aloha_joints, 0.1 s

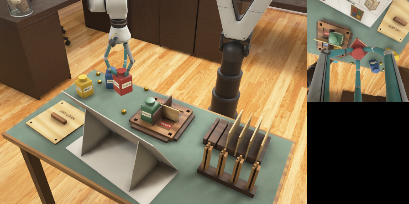R joints 75 84 -75 113 -92 90 -41, 393 -385 1025, 1 0 -100, -34 -94 0, 36, tips 0 -24 198, 22 13 199, -21 12 199. Torso joints 438. Base. Camera 1285 149 1691, -71 -32 -62, -41 91 0
[1.309, 1.459, -1.305, 1.973, -1.608, 1.577, -0.712, 0.21, 0.000, -0.024, 0.198, 0.022, 0.013, 0.199, -0.021, 0.012, 0.199, 0.438, 0.000, 0.000, 0.000]

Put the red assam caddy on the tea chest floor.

[1.363, 1.297, -1.285, 2.036, -1.596, 1.672, -0.642, 0.12, 0.000, -0.010, 0.195, 0.003, 0.002, 0.193, -0.002, 0.002, 0.192, 0.438, 0.000, 0.000, 0.000]
